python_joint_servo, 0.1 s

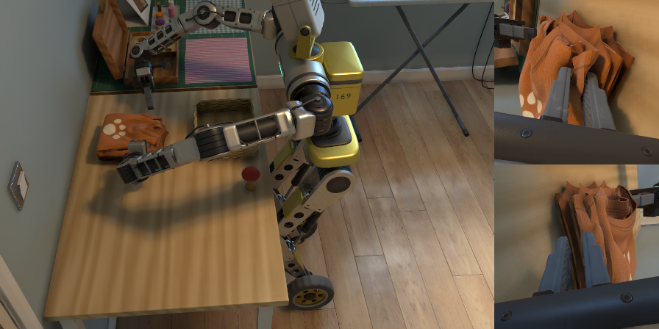R joints 90 29 -140 45 -165 -79 -27, 542 -175 60, -12 88 -45, 1 46 89, 14. L joints 91 17 -139 48 -160 -68 -23, 551 50 60, -14 -88 -45, 0 46 -89, 14. Torso joints 378. Base. Camera 355 1315 1271, -7 -69 -72, -99 10 0
right.servo_j([1.577, 0.510, -2.445, 0.778, -2.880, -1.387, -0.466])
right.gripper.move(0.014)
left.servo_j([1.588, 0.297, -2.429, 0.831, -2.800, -1.190, -0.408])
left.gripper.move(0.014)
torso.move(0.378)
base.move(0.000, 0.000, 0.000)

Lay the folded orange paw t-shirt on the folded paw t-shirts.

right.servo_j([1.609, 0.526, -2.450, 0.821, -2.880, -1.361, -0.463])
left.servo_j([1.628, 0.319, -2.435, 0.899, -2.801, -1.145, -0.402])
left.gripper.move(0.015)
